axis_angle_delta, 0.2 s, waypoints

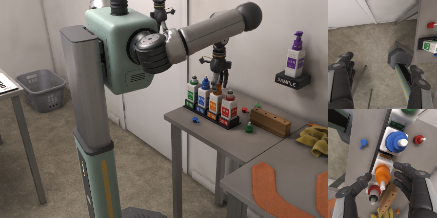R 494 -30 1018, 0 0 -100, 82 57 0, 52, tips 0 -34 145, 23 34 147, 0 35 147, -23 33 146. L 442 428 1157, 0 0 -100, 0 -100 0, 126, tips 0 76 145, 23 -74 147, 0 -74 147, -23 -74 147. Base. Camera -411 -1212 1720, 41 78 -48, 88 -48 -3

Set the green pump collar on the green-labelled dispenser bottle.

right gripper: 5.0; thumb: 0.0 0.0 0.0; index: 0.0 0.0 0.0; middle: 0.0 -0.3 0.0; ring: 0.0 -0.1 0.0
left position: 0.0 0.0 0.0; rotation: 0.67 -0.74 0.01 0.1
base: 0.0 0.0 0.0
